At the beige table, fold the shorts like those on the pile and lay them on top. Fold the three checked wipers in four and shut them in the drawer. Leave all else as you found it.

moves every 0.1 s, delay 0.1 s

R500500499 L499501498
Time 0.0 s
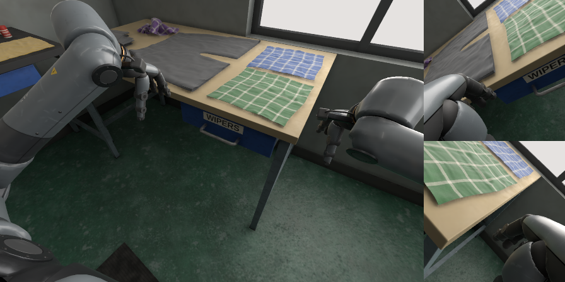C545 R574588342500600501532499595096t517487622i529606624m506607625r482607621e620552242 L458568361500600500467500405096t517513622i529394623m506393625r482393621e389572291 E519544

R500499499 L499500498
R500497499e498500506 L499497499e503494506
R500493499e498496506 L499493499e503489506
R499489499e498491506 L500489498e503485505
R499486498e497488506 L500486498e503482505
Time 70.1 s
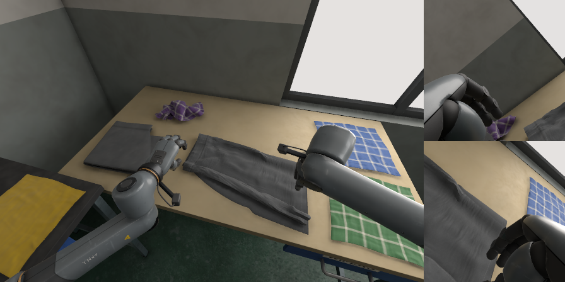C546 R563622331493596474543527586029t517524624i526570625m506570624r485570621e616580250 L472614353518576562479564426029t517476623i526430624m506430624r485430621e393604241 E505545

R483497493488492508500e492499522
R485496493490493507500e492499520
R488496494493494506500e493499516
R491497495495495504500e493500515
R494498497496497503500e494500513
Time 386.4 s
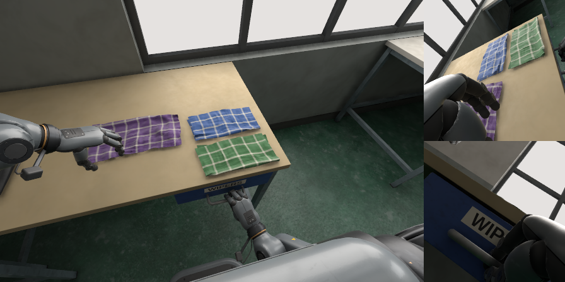C553 R515675319463558572474419552000t517542622i524554626m506549622r487547621e596606240 L424611325504600503428505431059t517491624i527415625m506415625r484415621e372532227 E486552

R505500480
R505500479
R506500477e503496492
R506500477e502496492
R504500483e502498496
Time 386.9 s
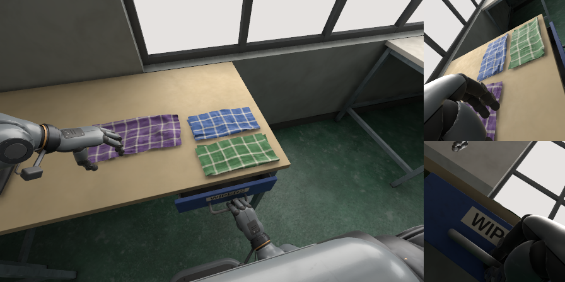C553 R517675311463558572474419552000t517542622i524553626m506549622r487547621e597604236 L424611325504600503428505431059t517491624i527415625m506415625r484415621e372532227 E486552

Re501500500
hold
hold
R503500487
R506500479
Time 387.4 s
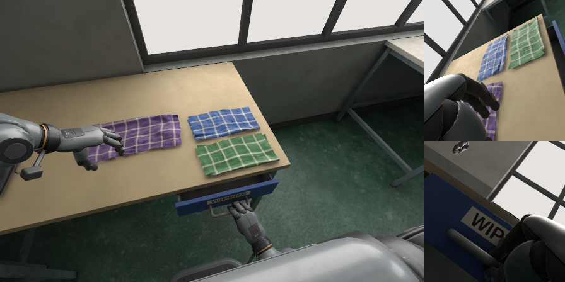C553 R518675309463558572474419552000t517542622i524553626m506549622r487547621e598604234 L424611325504600503428505431059t517491624i527415625m506415625r484415621e372532227 E486552

R507500473
R507500473
R506500474
R506500474e506495501
R506500473
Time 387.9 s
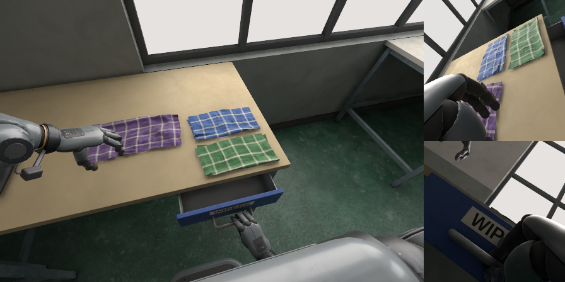C553 R520675298463558572474419552000t517542622i524553626m506549622r487547621e599601230 L424611325504600503428505431059t517491624i527415625m506415625r484415621e372532227 E486552

R507500473
R506500473
R506500473
R506500474
R506500474
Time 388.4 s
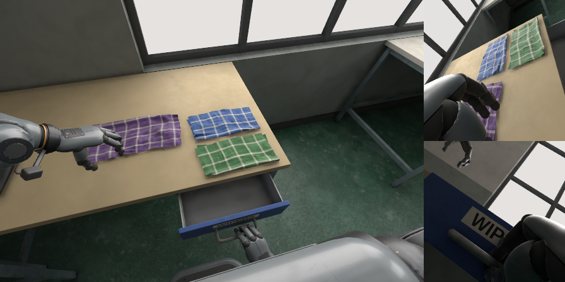C553 R523675288463558572474419552000t517542622i524553626m506549622r487547621e601599228 L424611325504600503428505431059t517491624i527415625m506415625r484415621e372532227 E486552

R506500474
R506500473
R506500473
R506500474
R504500481
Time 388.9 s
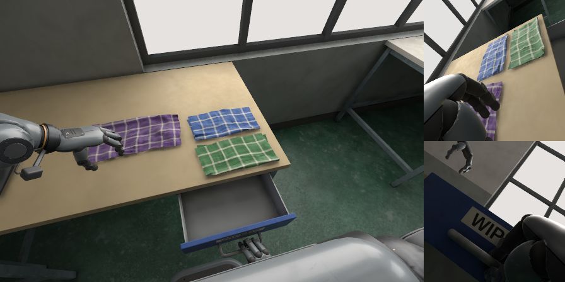C553 R525675277463558572474419552000t517542622i524553626m506549622r487547621e602597224 L424611325504600503428505431059t517491624i527415625m506415625r484415621e372532227 E486552

hold
hold
hold
R502500490
R503500486
R503500484
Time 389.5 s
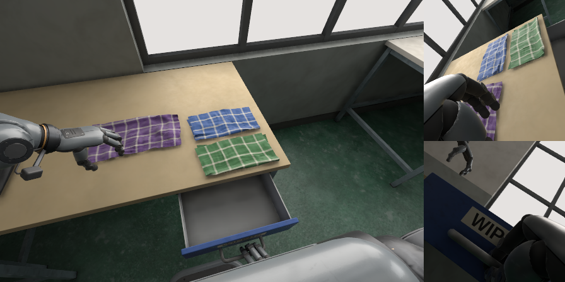C553 R526675274463558572474419552000t517542622i524553626m506549622r487547621e602597223 L424611325504600503428505431059t517491624i527415625m506415625r484415621e372532227 E486552

R503500486e501496496
R502500489
hold
hold
hold
R502500490
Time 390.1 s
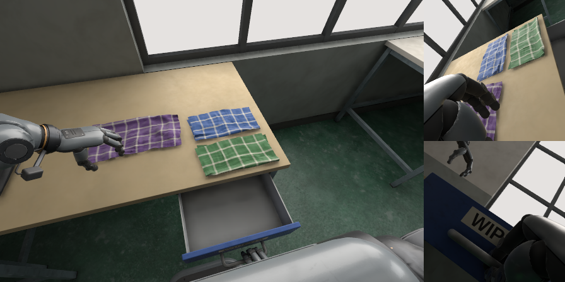C553 R527675271463558572474419552000t517542622i524553626m506549622r487547621e602596221 L424611325504600503428505431059t517491624i527415625m506415625r484415621e372532227 E486552

R503500486
R503500484
R503500485
R502500488
Rt502522490i498478490
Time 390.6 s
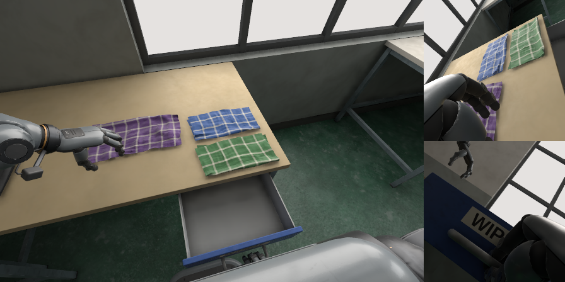C553 R528675268463558572474419552000t517542622i524553626m506549622r487547621e601596220 L424611325504600503428505431059t517491624i527415625m506415625r484415621e372532227 E486552

hold
hold
R502500490
R503500487
R503500485e505498505
R503500486e505499508
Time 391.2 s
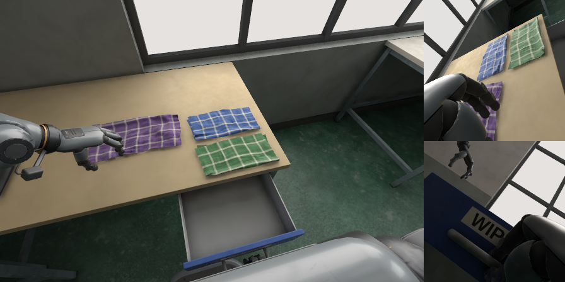C553 R528675266463558572474419552000t517542622i524553626m506549622r487547621e602595220 L424611325504600503428505431059t517491624i527415625m506415625r484415621e372532227 E486552

R502500489
hold
R501500493
hold
R501500493
R502500490
R503500486
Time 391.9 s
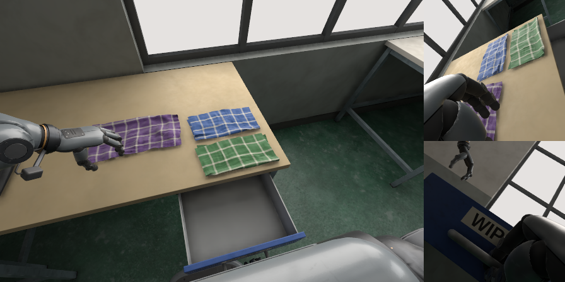C553 R528675264463558572474419552000t517542622i524553625m506549622r487547621e602596221 L424611325504600503428505431059t517491624i527415625m506415625r484415621e372532227 E486552

R503500484
R503500485
R502500488
hold
hold
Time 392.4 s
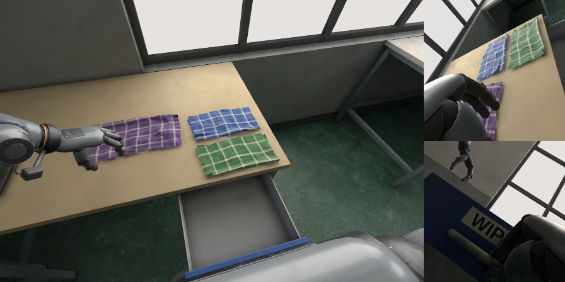C553 R529675260463558572474419552000t517542622i524553625m506549622r487547621e602595220 L424611325504600503428505431059t517491624i527415625m506415625r484415621e372532227 E486552

hold
R501500496t501511496i499489496m500498499
R501500497t501500500i500499500m500499500
R501500498t500499500i500501500m500501500r500501500
Rt500499499i500500499m500502500r500502500
Rt499499499i500502500m500503500r500503500
Rt500499499i500502499m500504500r500504500
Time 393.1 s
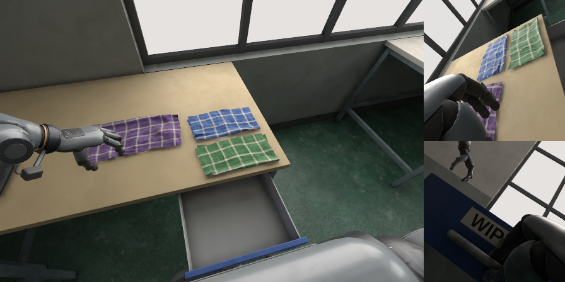C553 R529675261463558572473419552000t517538623i524556626m506550622r487548621e602595221 L424611325504600504428505431059t517491624i527415625m506415625r484415621e372532227 E486552

Rt500492500i501506497m500510501r499513501
R501501497t500483501i501513496m500512501r498517501
R504496492t500480501i502521497m500516502r498518500
R507490486t500488501i502516500m500514502r499511499
R509488482t500496500i501507501m500511501r499509499
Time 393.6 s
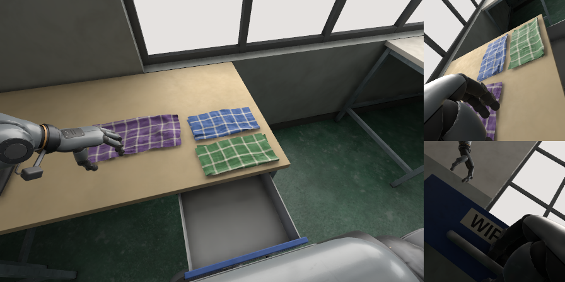C553 R530674259463559572473419552027t517523623i525568623m506564623r486566622e603594220 L424611325504600504428505431059t517491624i527415625m506415625r484415621e372532227 E486552

R509488482t500503500i500498501m500503500r500502500
R513488485499503500500t500499500i500500501m500503500r500504500
R519489489497506499500t500499500r500502500
R529490494496508498500t500497500i500502500m500503500r500503500
R537490499496508498500t500499500
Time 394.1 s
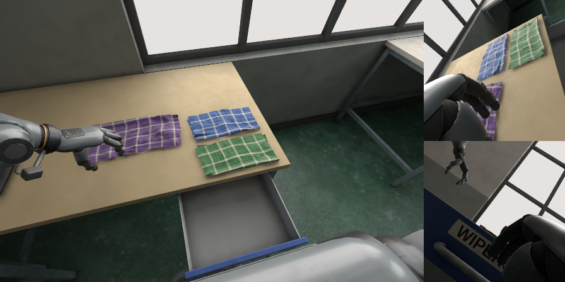C553 R538666251467561572475421556040t517518623i526575625m506575624r485575621e609584216 L424611325504600504428505431059t517491624i527415625m506415625r484415621e372532227 E486552

R543490503496508499500t500498500i500501500r500502500e517472502
R546490507496508499500i500501500m500501500e517472507
R544490509496509498500i500501500m500501500e517475515
R539490512496509498500t500499500i500501500m500502500r500501500e517478522
R535490514494510498500t500499500i500501500r500501500e515477521
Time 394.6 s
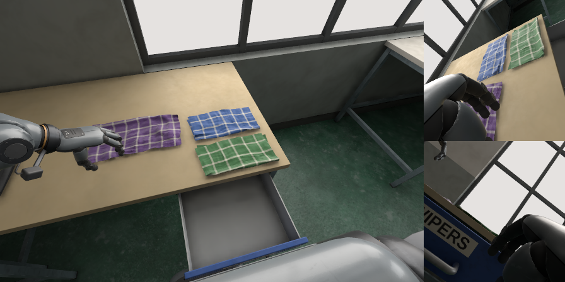C553 R560661254479568571481426565044t517517623i526577625m506577624r485577621e615573219 L424611325504600504428505431059t517491624i527415625m506415625r484415621e372532228 E486552

R531489516492512499500t500498500i500502500r500501500e513474518
R528488517492513499500r500501500e513472522
R527488518492513499500m500501500r500502500e511475526
R526488518491513499500
R523488518491513500500t500499500i500501500m500501500
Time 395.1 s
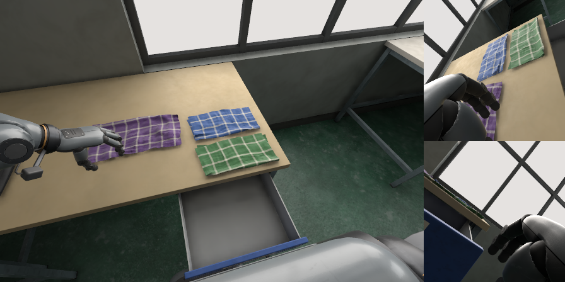C553 R577655263494577563495437577047t517515623i526579625m506579624r485579621e622560229 L424611325504600504428505431059t517491624i527415625m506415625r484415621e372532228 E486552

R520487517491513499500m500501500e505474528
R516486517491512499500t500498500i500501500m500501500r500501500e504475534
R511486519491507499500i500501500m500501500
R506486523491500500500i500501500m500501500r500501500
R501486529490495500500t500499500i500502500m500502500r500501500
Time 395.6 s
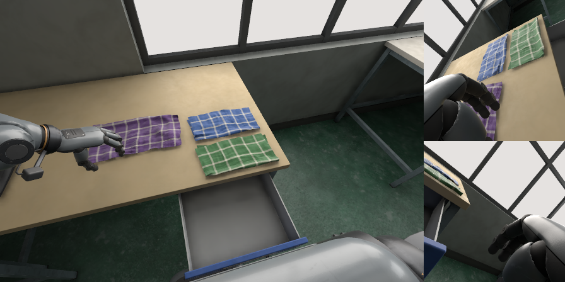C553 R587648272506588548511452587050t516513623i527580625m506580624r484580621e625545244 L424612325504600504428505431059t517491624i527415625m506415625r484415621e372532228 E486552

R496486536490494500500r500502500
R491485541490494501500t500498500
R487484543490494501500i500501500m500501500
R485483542490494500500i500501500m500501500r500501500
R484483541491494500500i500502500m500501500r500501500
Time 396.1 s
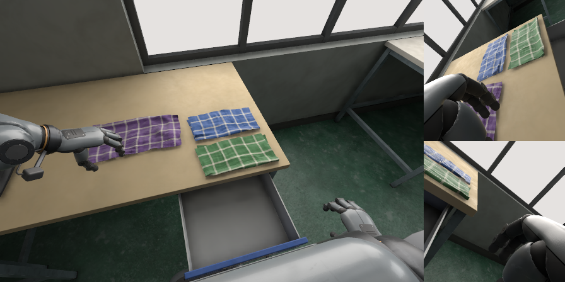C553 R583639294501596528502472596054t516511623i527582625m506582624r484582621e612519273 L424612325504600503428505431059t517491624i527415625m506415625r484415621e372532227 E486552

R484482538492493500500i500501500m500501500r500501500e461456519
R484481535493492500500t500499500i500501500m500501500r500501500e469461501
R483480533494491499500e480467485
R482479533495490499500i500501500m500501500r500501500e490476477
R482478532495490499500e498485475
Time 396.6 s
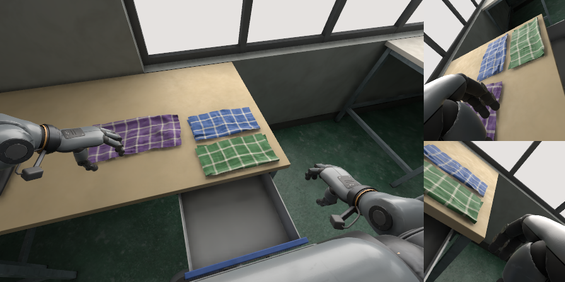C553 R574629312499599515489485598056t516511623i527583625m506583624r484583621e599501275 L424611325504600503428505431059t517491624i527415625m506415625r484415621e372532227 E486552

R482477531495491499500e506493476
R487483520496494500500e508500485
R495493507e506504497
R501499500e504505504
Re504505505
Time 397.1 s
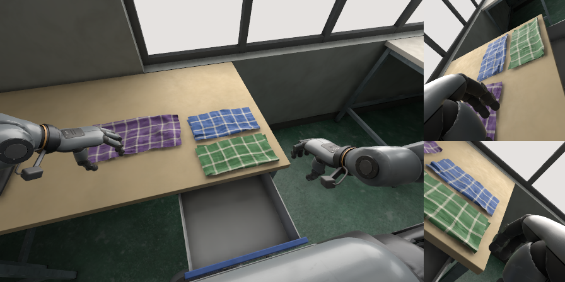C553 R566620324499600506477494597057t516510623i527584625m506584624r484584621e599496264 L424611325504600504428505431059t517491624i527415625m506415625r484415621e372532227 E486552

hold
hold
R502500498500499500500
R500501499500498500500
R497502500499495500500
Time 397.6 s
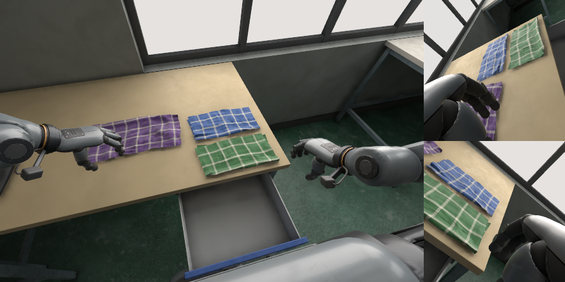C553 R566621324498600507477493597057t516510623i527584625m506584624r484584621e599496264 L424611325504600504428505431059t517491624i527415625m506415625r484415621e372532227 E486552

R494504502498492499500
R491505504498490499500
R489506505498487500500e521525505
R487506507498484500500e525532504
R485506509498482499500e525536507
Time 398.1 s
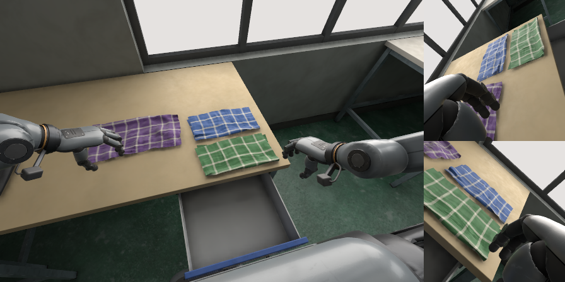C553 R561623327498600503462496592057t516510623i527584625m506584624r484584621e605502265 L424611325504600504428505431059t517491624i527415625m506415625r484415621e372532227 E486552

R484506511498481498500e523540510
R482505513499479498500
R481503515500477498500
R482502516501476498500
R482502518501477498500
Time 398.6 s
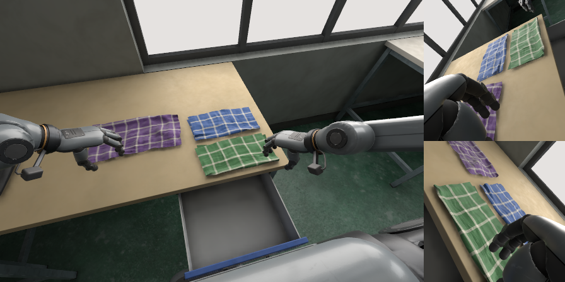C553 R550626334501600500430501572057t516510623i527584625m506584624r484584621e616521268 L424611325504600504428505431059t517491624i527415625m506415625r484415621e372532227 E486552

R481502519502477498500e509569518
R480501520503477498500e503571520
R481500519502478498500e495568522
R480497517502479498500e487564525
R481498514501480499500e481560525
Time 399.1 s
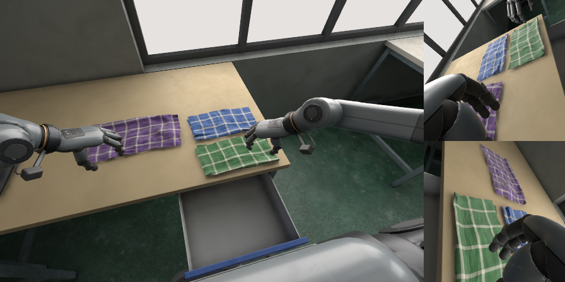C553 R539627346504600504407502537057t516510623i527584625m506584624r484584621e619549275 L424611325504600504428505431059t517491624i527415625m506415625r484415621e372532227 E486552

R482499511500481499500e476555526
R482498509499482500500e472550526
R482498506499483500500e469544525
R482499503498485501500e468537523
R484499501497486501500e468531522
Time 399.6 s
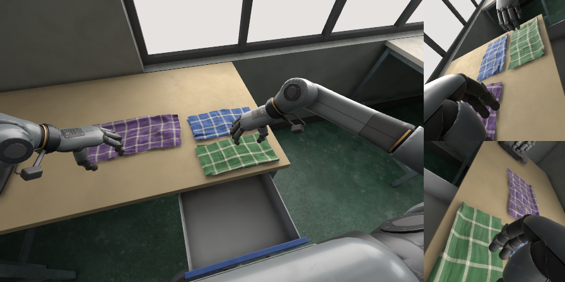C553 R529626352504600505400504502057t516510623i527584625m506584624r484584621e609573284 L424611325504600504428505431059t517491624i527415625m506415625r484415621e372532227 E486552

R486499499498487501500e469526520
R488499498498489501500e471521517
R490500498498492501500e475516515
R493500498498494501500e479511513
R496500498499496501500e484507511
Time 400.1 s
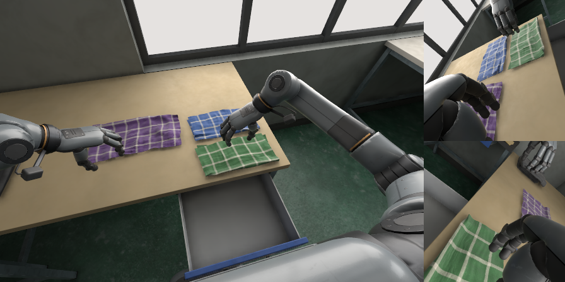C553 R521626353501600501402501480057t516510623i527584625m506584624r484584621e598586290 L424611325504600504428505431059t517491624i527415625m506415625r484415621e372532227 E486552

hold
hold
hold
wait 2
R501501497
hold
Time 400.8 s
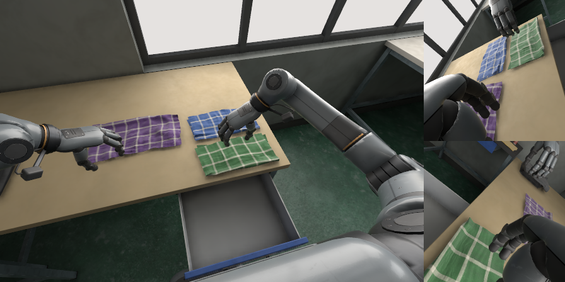C553 R520625353500600500403500477057t516510623i527584625m506584624r484584621e596587291 L424611325504600504428505431059t517491624i527415625m506415625r484415621e372532227 E486552

R501501498
hold
hold
R504511498500499500500t501499500
R507522496500497500500i500501500m500501500r500501500
R507525496500497500500
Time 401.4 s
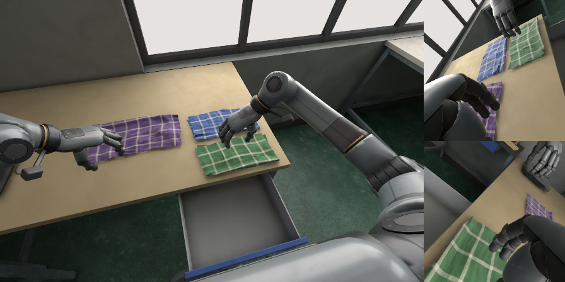C553 R521629352500600500403500476058t517510623i527584625m506584624r484584621e596587290 L424611325504600504428505431059t517491624i527415625m506415625r484415621e372532227 E486552

R506522497500497500500t500499500
R505519497500497500500
R503516497501497500500
R502513498501498500500
R501511499
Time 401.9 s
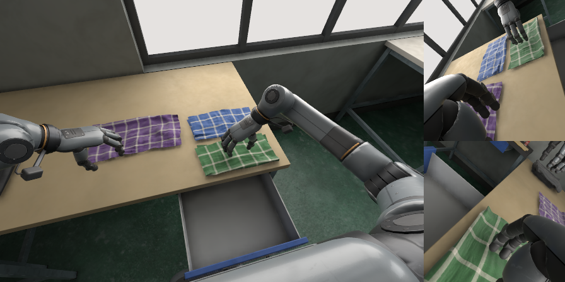C553 R523639351500600500405500470059t517509623i527585625m506585624r484585621e596590288 L424611325504600504428505431059t517491624i527415625m506415625r484415621e372532227 E486552

R501509499
R501507499
hold
hold
hold
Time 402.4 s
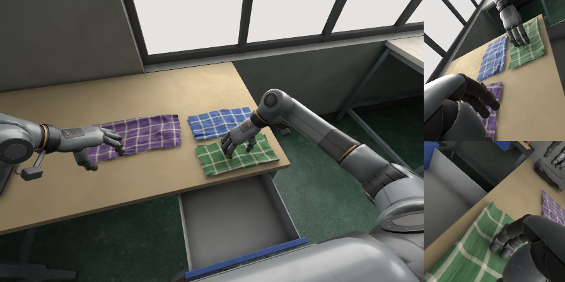C553 R524642351500600500405500470059t517509623i527585625m506585624r484585621e595591288 L424611325504600504428505431059t517491624i527415625m506415625r484415621e372532227 E486552

R500502498
R500503498
hold
R501501499
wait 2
R501502499
R501504499
hold
Rm500501501
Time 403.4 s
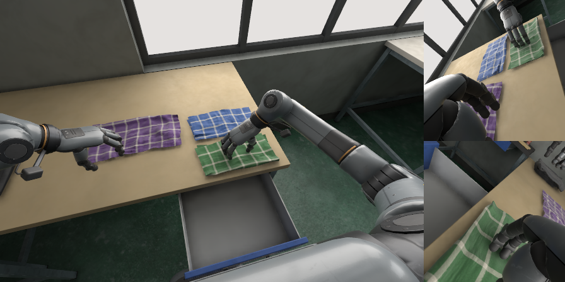C553 R524643351500600500405500470059t517509623i527585625m506585624r484585621e595591288 L424611325504600504428505431059t517491624i527415625m506415625r484415621e372532228 E486552

Rt500499500
hold
Rt500502500i500498500m500498500r500498500
Rt500505500m500499500r501494500
Rt500510500i500495500m500498500
Rt500512500i500494500m500497500
Rt501512499i499493500m500495500r500498500
Rt501512498i499492499m500494499r500496500
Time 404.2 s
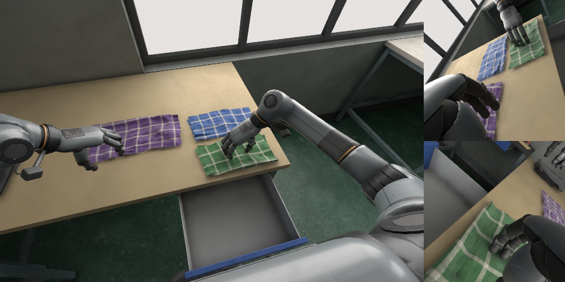C553 R524643352500600500405500470050t517516624i527581625m506583624r485579621e595591288 L424611325504600504428505431059t517491624i527415625m506415625r484415621e372532228 E486552

Rt501508499m500494500r500495500
Rt500503500r501494500
Rm500497500r500495500
Rt499499500m500497500r500496500
Rt499500500i500498500r500497500
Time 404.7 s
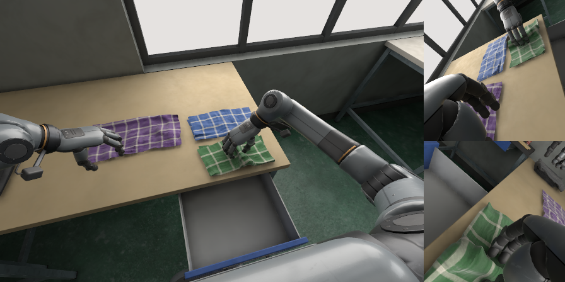C553 R524643352500600500405500470033t518526623i526574624m506576624r485572621e595591288 L424611325504600504428505431059t517491624i527415625m506415625r484415621e372532228 E486552

Rt500501500i500497500m500498500
Rt500503500i500497500m500498500
R501503499t501509499i500494500m500496500r500499500
Rt501514497i499492499m500495500r500498500
Rt501517495i499489498m500494499r500497500
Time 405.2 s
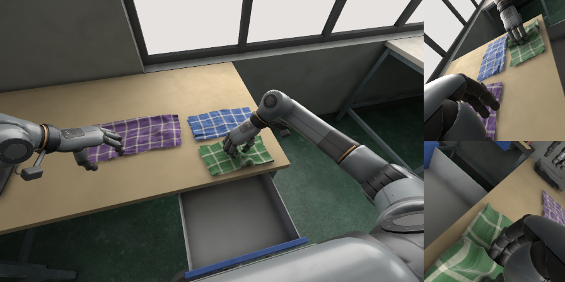C553 R524643351500600500405500470023t518531622i526569624m506571624r485569621e595591288 L424611325504600504428505431059t517491624i527415625m506415625r484415621e372532228 E486552

Rt501513496i499491498m500494499r500496500
Ri500494499m500495499r500496500
Ri500496500m500496500r500496500
Rt500502500i500496499m500497500r500496500
Rt500505499i500494499m500496500
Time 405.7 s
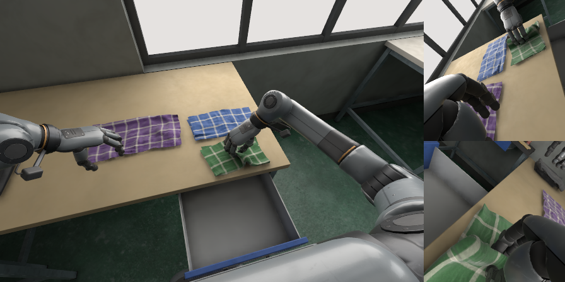C553 R524643351500600500405500470002t518544618i525560623m506563623r486563621e595592288 L424611325504600504428505431059t517491624i527415625m506415625r484415621e372532228 E486552

Rt500506498i499493498m500496499r500497500
Rt501509497i499491497m500495499
Rt501511496i499490497m500495499r500498500
Rt501512495i499489496m500494498r500498500
Rt501514494i499487496m500493498r500498500
Rr500498500
hold
Rt502515493i499486495m500493497r500498500
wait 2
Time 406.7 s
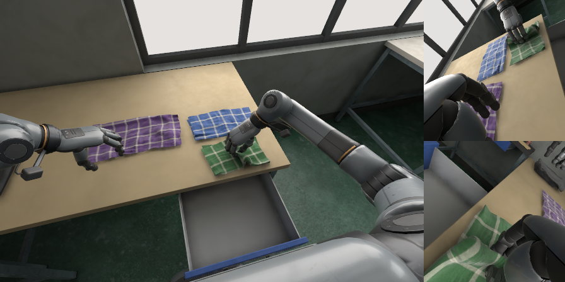C553 R524643351500600500405500470000t518544619i525560624m506560624r487557621e595591288 L424611325504600504428505431059t517491624i527415625m506415625r484415621e372532228 E486552

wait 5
R501499499
R501495499
R501489499t502516493
R500484498
R500480498500501500500i499485494m500493497
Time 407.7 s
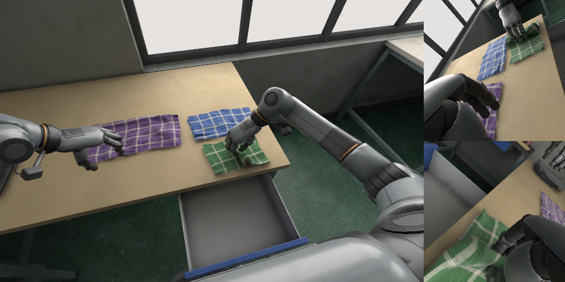C553 R524640351500600500405500470000t518545620i525560624m506560624r487556621e595591288 L424611325504600503428505431059t517491624i527415625m506415625r484415621e372532227 E486552

R501476498r500499500
R501470497500502500500e496495509
R501467496
R502467495500502500500
R502468493
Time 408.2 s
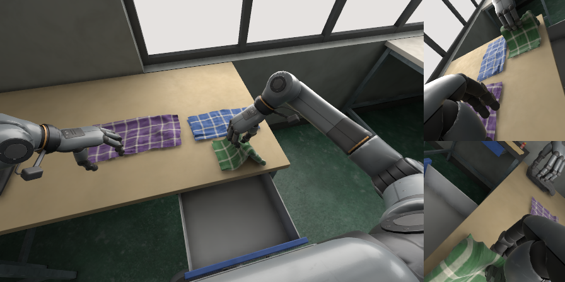C553 R524625350500600500404500472000t518545620i525561624m506560624r487555621e598587289 L424611325504600504428505431059t517491624i527415625m506415625r484415621e372532227 E486552

R504469489499502500500
R507471484499502500500
R510476479500502500500
R512483473500502500500
R514491468500502501500e512499483
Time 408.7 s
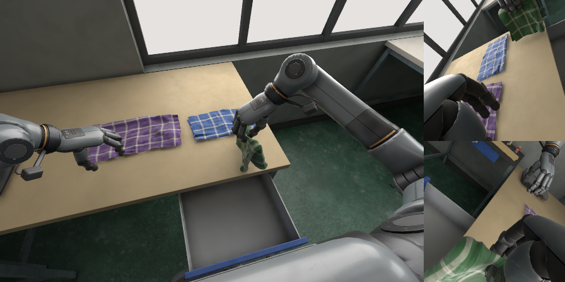C553 R527610343501600500403501475000t518545620i525561624m506560624r487555621e604581286 L424611325504600503428505431059t517491624i527415625m506415625r484415621e372532227 E486552

R516498465e512501478
R517502461e513499475
R518503459e513497472
R517504461
R516504465
